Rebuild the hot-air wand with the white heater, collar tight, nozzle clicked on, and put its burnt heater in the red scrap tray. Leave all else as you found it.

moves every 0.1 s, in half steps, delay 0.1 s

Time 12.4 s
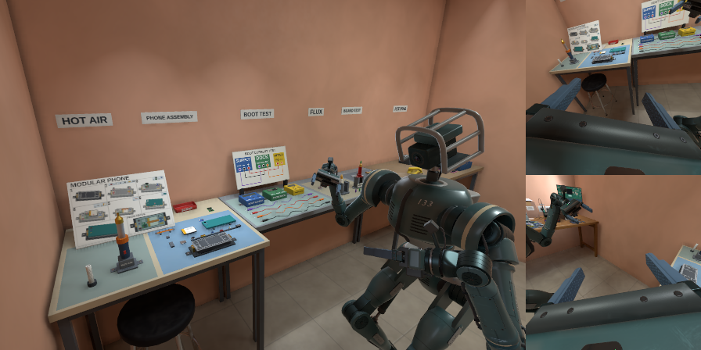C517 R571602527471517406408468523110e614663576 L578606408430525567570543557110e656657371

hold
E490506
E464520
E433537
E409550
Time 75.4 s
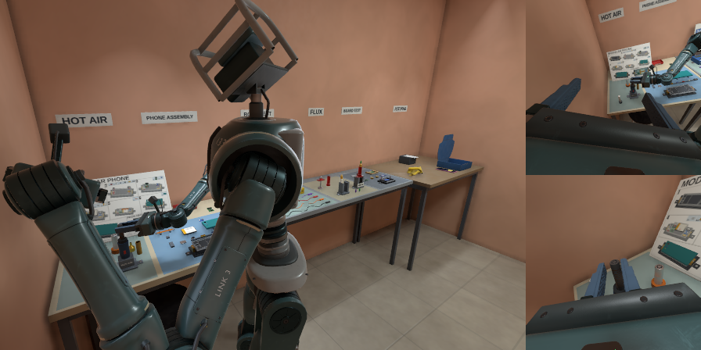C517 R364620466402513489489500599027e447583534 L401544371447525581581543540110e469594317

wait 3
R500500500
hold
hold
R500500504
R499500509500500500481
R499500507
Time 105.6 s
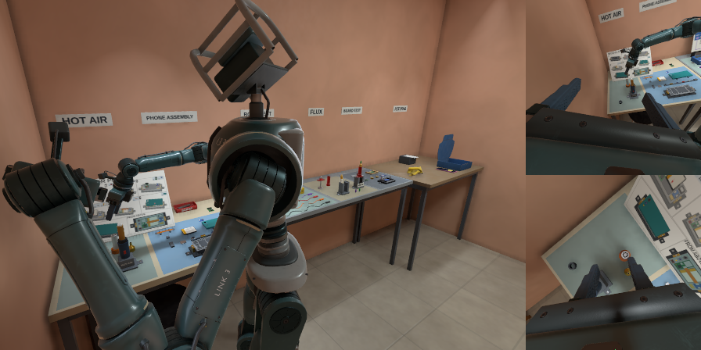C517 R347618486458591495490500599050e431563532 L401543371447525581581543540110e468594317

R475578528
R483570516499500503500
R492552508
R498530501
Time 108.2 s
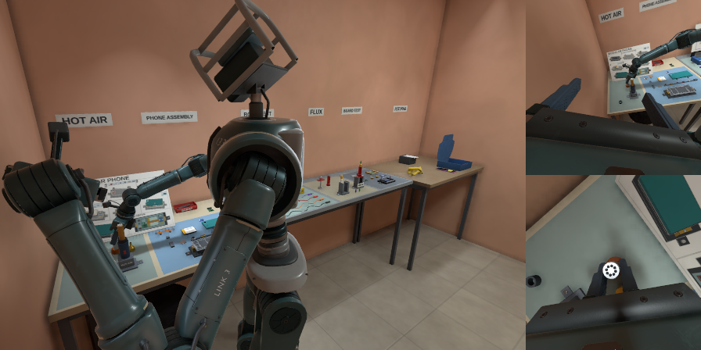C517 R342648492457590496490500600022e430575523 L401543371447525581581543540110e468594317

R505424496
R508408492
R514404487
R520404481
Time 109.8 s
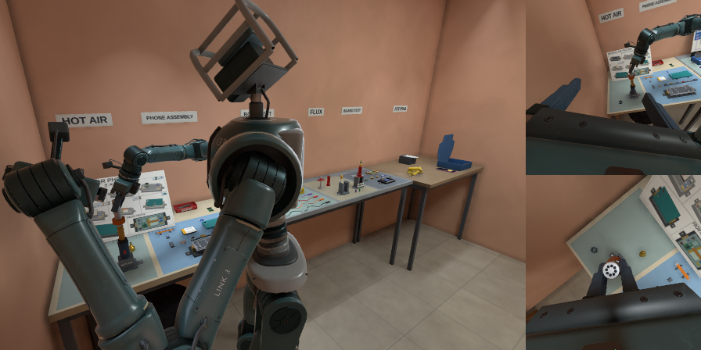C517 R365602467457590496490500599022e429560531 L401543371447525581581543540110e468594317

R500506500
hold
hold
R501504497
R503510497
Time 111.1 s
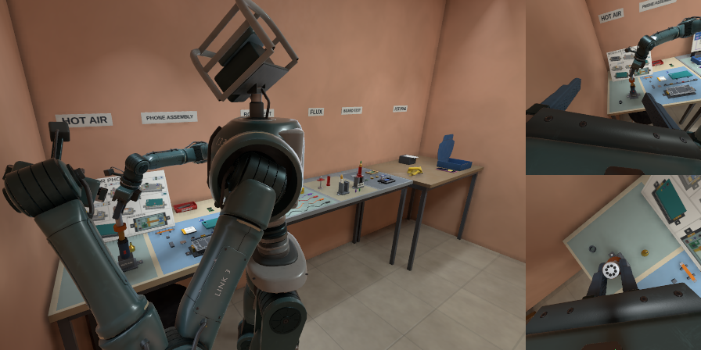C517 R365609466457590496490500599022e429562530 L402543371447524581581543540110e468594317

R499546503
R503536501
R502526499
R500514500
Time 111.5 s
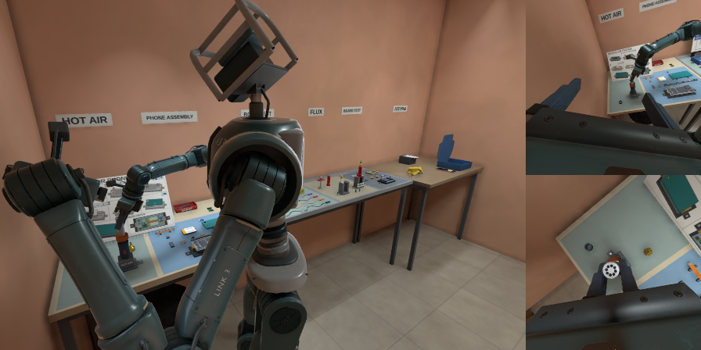C517 R365619466457590496490500599022e431566530 L401543371447525581581543540110e468594317

hold
hold
R500500500500500500510
R500500500500500500509
hold
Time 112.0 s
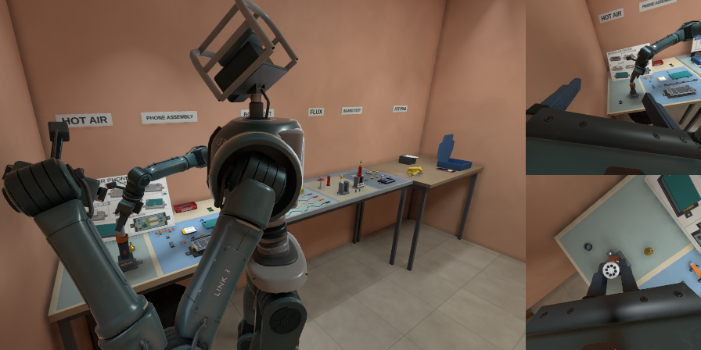C517 R365620466457590496490500599025e431567530 L401543371447525581581543540110e468594317

hold
R500500500500500500521
R500504500499500494500
R500508500501500487500
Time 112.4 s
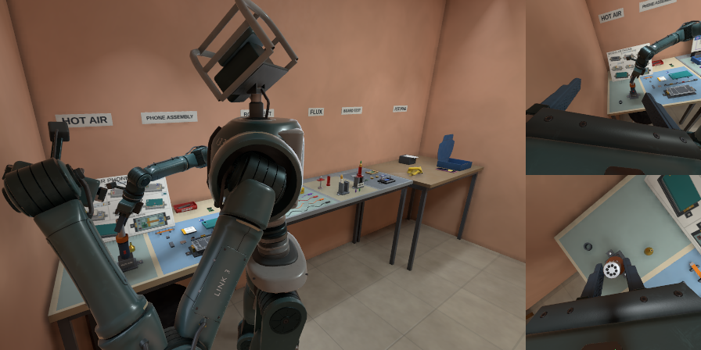C517 R365620466457590496490500599039e431567530 L401543371447525581581543540110e468594317

R501510502502500480500
R502514504504500474500
R501518502504500470500
R503522501505500467500
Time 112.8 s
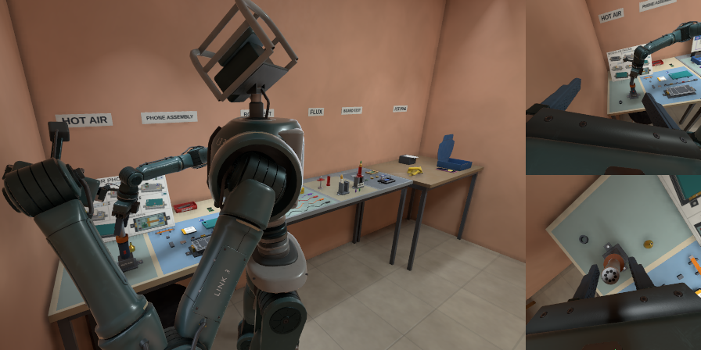C517 R366623467473596497490500599052e428567527 L401543371447525581581543540110e468594317

R503524501504500470500
R501524502503500472497
R499520503504500479500
R501514502503500486500
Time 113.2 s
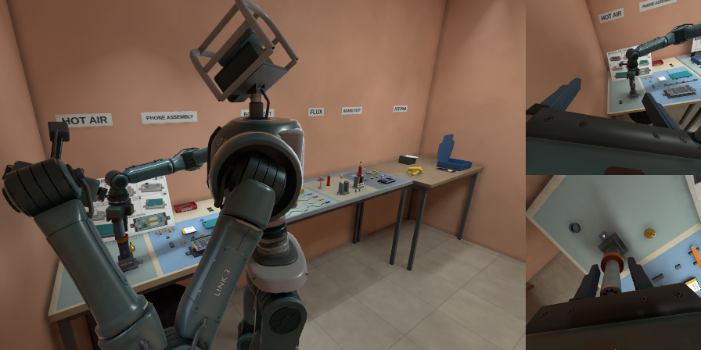C517 R366628467496600499490500599049e422567519 L401543371447525581581543540110e468594317

hold
hold
R500500500500500500500
hold
hold
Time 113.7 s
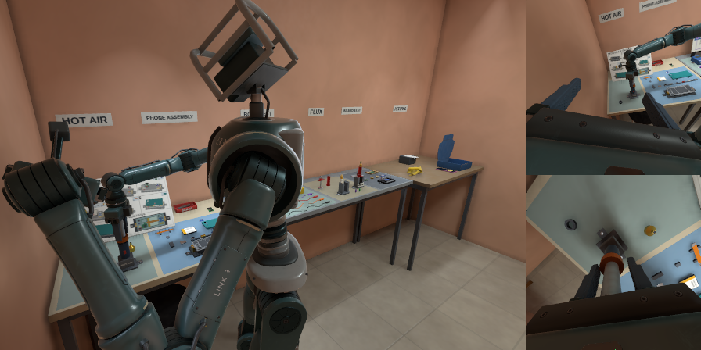C517 R366629467500600500490500599049e421568517 L401543371447525581581543540110e468594317

hold
R500500500500518500484
R500500500500542500500
R500500500500572500500
R498500505501598502500e502504499
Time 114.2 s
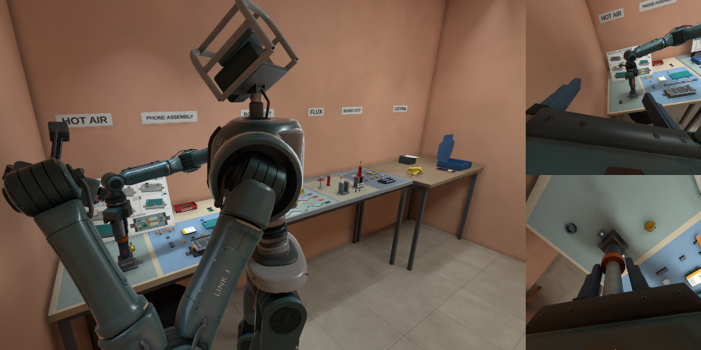C517 R366629466500600500504500600041e421569516 L401543371447524581581543540110e468594317

R498500505501610502500
R498500505498612501500
R498500505498612501490
R496500506499612503500
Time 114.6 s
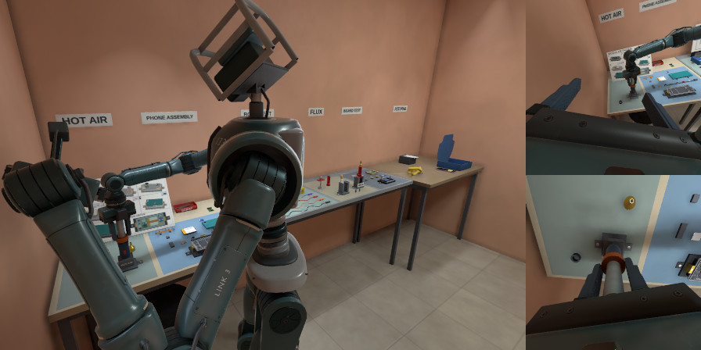C517 R366629466501600500573500569040e422571515 L401543371447524581581543540110e468594317

R496500506499612503500
R496500506499612503500
R496500506499612503500e504510498
R496500506501614502500
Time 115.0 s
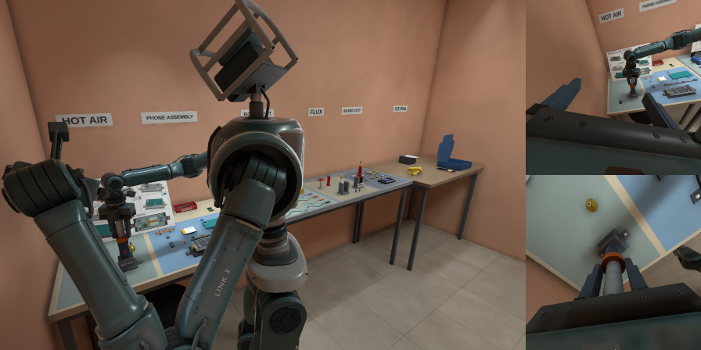C517 R366629466501600500600499493040e423574514 L401543371447524581581543540110e468594317

R496500506501612502500
R495500504502612504500
R495500504501612502500
R495500504499612503500
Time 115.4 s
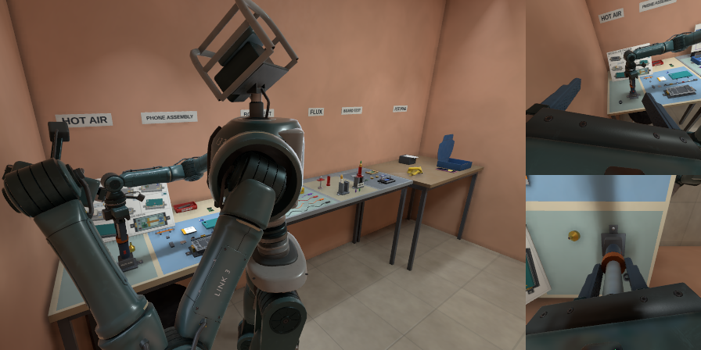C517 R366629466501600500562499421040e424577513 L401543371447524581581543540110e468594317

R495498504502612504500e507512495
R495498504501614502500
R495498504499612503500
R495498504501614502500
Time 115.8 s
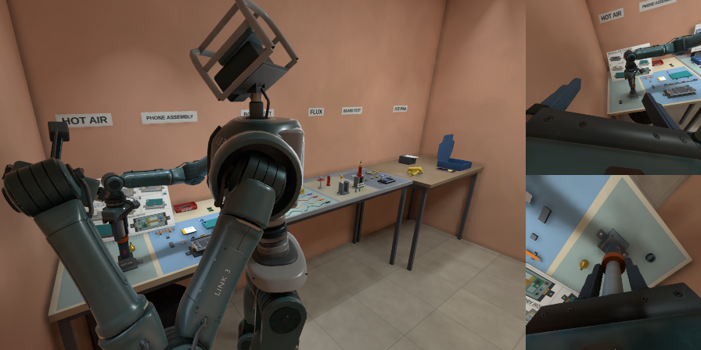C517 R367630466501600499483500401040e425581511 L401543371447525581581543540110e468594317

R495498504501614502500
R495498504499612503500e507518491
R495498504499612503500
R495498504499608503500
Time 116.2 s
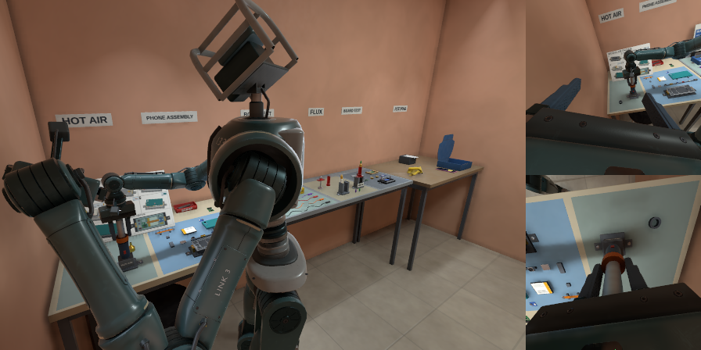C517 R367630466501600500415501447040e427585508 L401543371447524581581543540110e468594317

R495498504499586503500
R495496504502554504510
R495496504502510504508
R496498502501470502500
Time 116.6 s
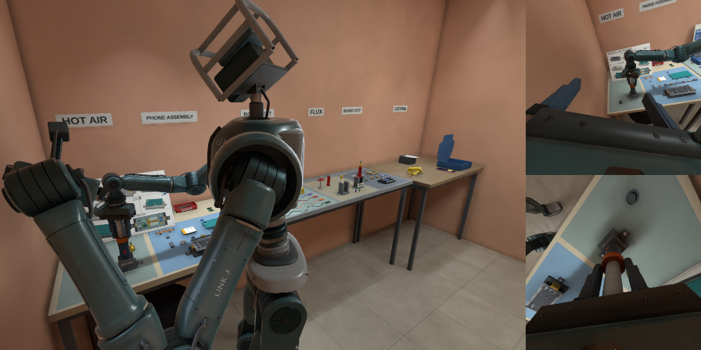C517 R366630467501600500400501505044e428589505 L401543371447525581581543540110e468594317

R500502500500432500500
R500502500500404500500e492478521
R500500500500392500500
R500500500502390499500
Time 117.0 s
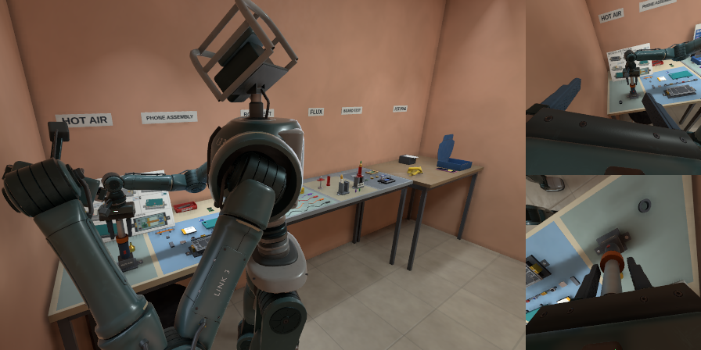C517 R366630467500600500408500461048e427586507 L401543371447525581581543540110e468594317

R500500500502388499500
R500500500502390499500
R500500500502390499500
R500500500502390499500
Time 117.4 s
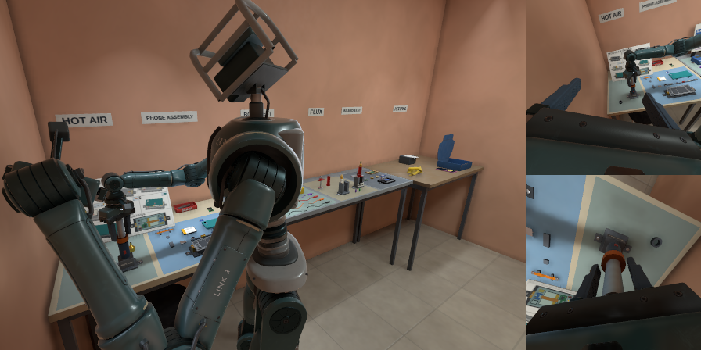C517 R366629467500600500467500405048e426582511 L401543371447525581581543540110e468594317

R500500500502388499500
R500500500500390500500
R500500500500390500500
R503500501502390499500
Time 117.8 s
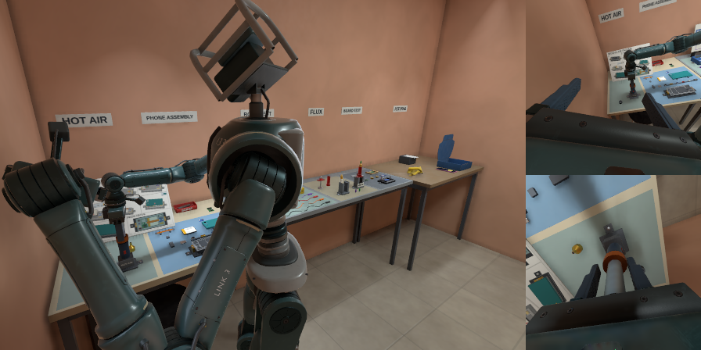C517 R366629467500600500557500418048e424577513 L401543371447525581581543540110e468594317

R500500500502390499500
R500500500502390499500e492478506
R500500500502390499500
R501500502502388499500
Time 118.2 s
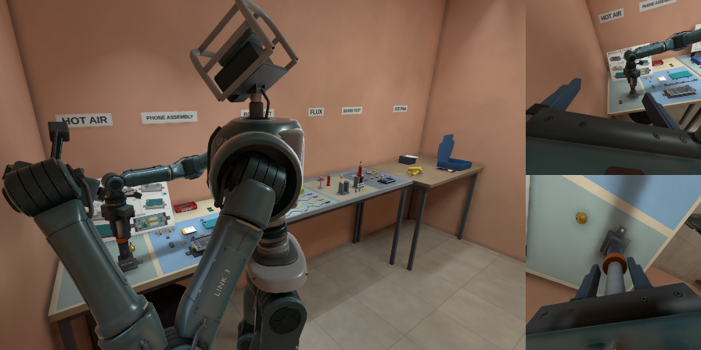C517 R366629467500600500599500486048e423573515 L401543371447525581581543540110e469594317

R500500500502388499500
R500500500502390499500
R500500500502390499500
R500500500502390499500
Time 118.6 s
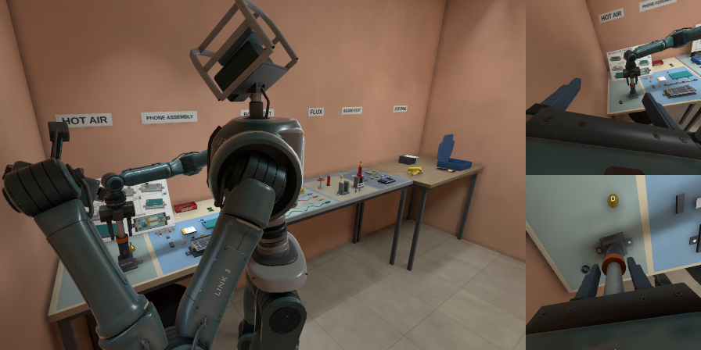C517 R366629467500600500583500556048e422571515 L401543371447525581581543540110e469594317

R500500500502390499500
R500500500500394500500
R500500500499416498500
R500500500500446500500
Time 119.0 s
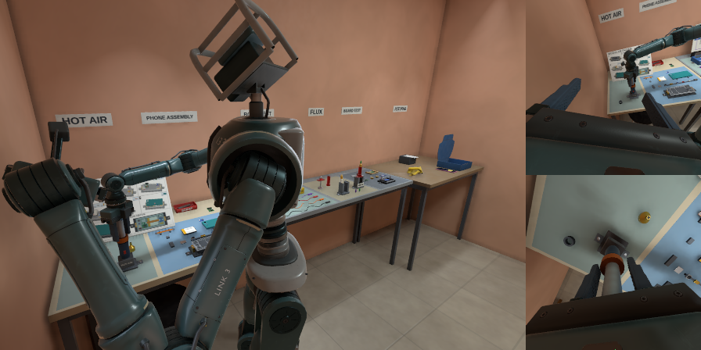C517 R366629467500600500516500599048e421569516 L401543371447525581581543540110e469594317

R500500500500472500500
hold
hold
hold
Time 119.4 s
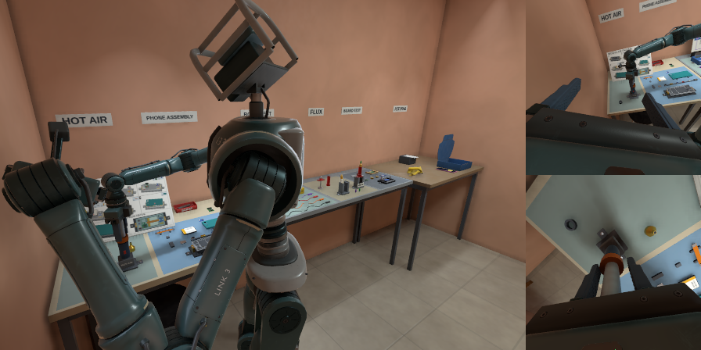C517 R366629467500600500489500599048e421568516 L401543371447525581581543540110e469594317

R500500500500518500485
R500500500500542500500
R498500505501574502500e500502500
R498500505501598502500
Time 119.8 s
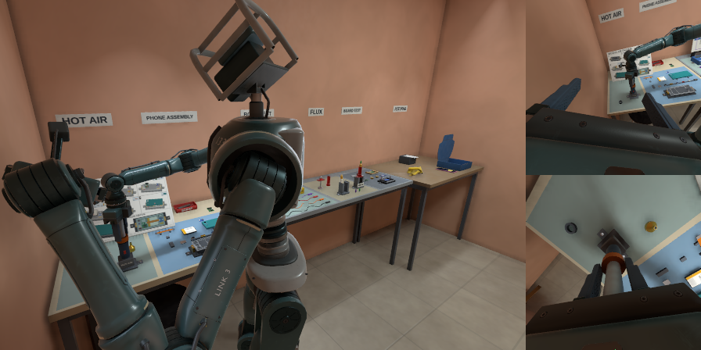C517 R366629466500600499504501600041e421569516 L401543371447524581581543540110e469594317

R498500505500608500500
R498500505500614500500
R498500505501614502490
R498500505499612503500
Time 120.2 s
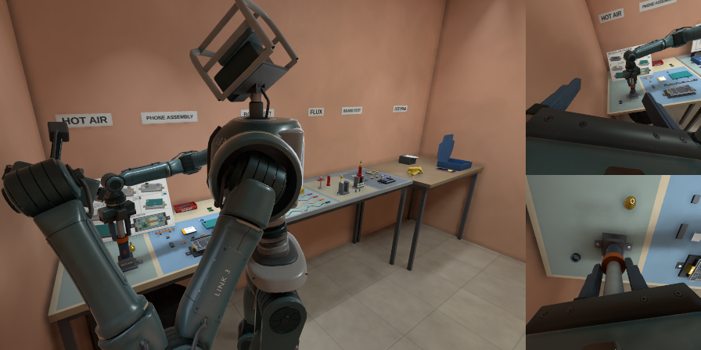C517 R366629466501600500572500569041e422571515 L401543371447524581581543540110e468594317

R498500505499612503500e504510500
R497500503499612503500
R497500503499614503500
R497500503499614503500
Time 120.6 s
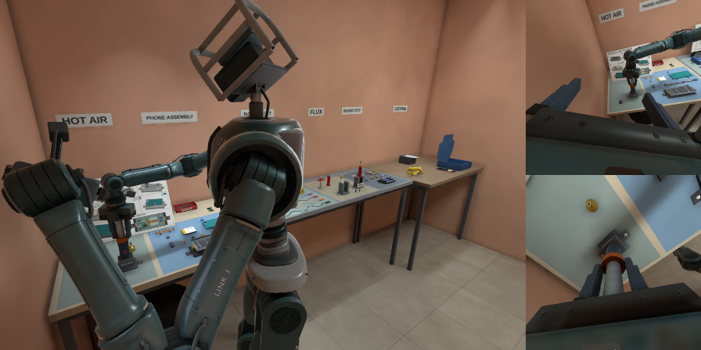C517 R366630466501600500600499493040e423573514 L401543371447524581581543540110e468594317

R495500504499612503500
R495500504499612503500e506512498
R495500504501614502500
R495498504501614502500
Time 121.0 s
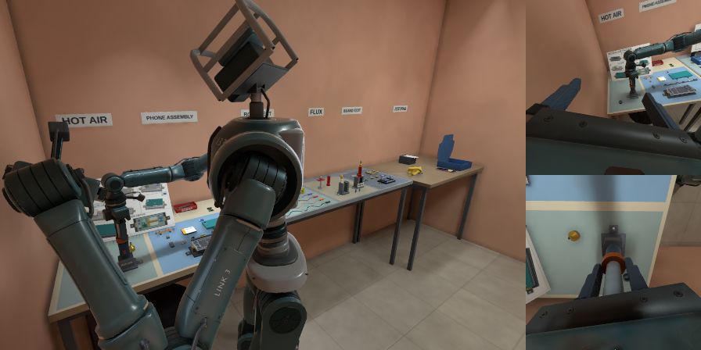C517 R367630466501600499553499415040e424578513 L401543371447524581581543540110e468594317

R495498504501612502500
R495498504501614502500
R495498504500614504500
R495498504500614504500e508516492
